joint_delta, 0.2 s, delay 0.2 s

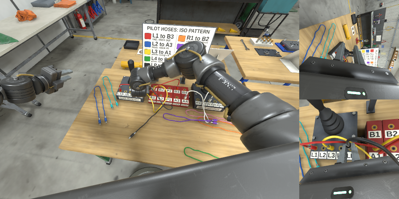R joints 86 -2 -121 77 -56 -40 -3, 657 -48 96, 67 -8 -74, -12 -99 0, 13. L joints 89 65 -102 116 -15 -28 -19, 635 301 305, 83 -35 -44, 20 -56 81, 27. Torso joints 805. Base. Head -10 53. Camera 123 -13 693, 59 -11 -80, -18 -98 0

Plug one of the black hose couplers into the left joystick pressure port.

R484499488485527496481487 L500499500499500500500500 B500500500
